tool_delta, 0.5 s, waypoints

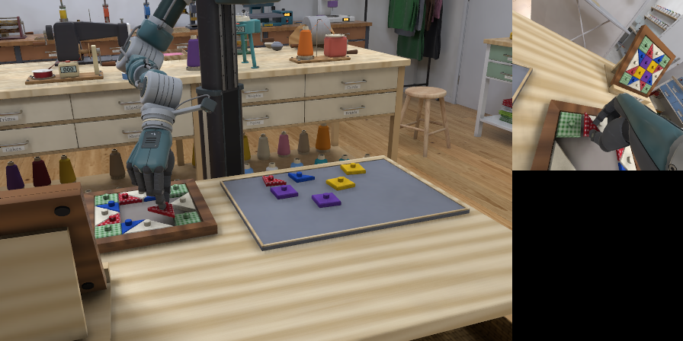R -191 397 862, 3 100 -1, -14 -1 -99, 1, tips 15 36 124, 16 58 125, 7 45 63, -10 43 56, -22 42 51. Base. Camera 458, -1 36 93, 100 2 0

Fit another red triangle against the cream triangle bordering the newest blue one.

R497500504499499501499t501514495i502487495m500500500r500500500l501500500 B500500500
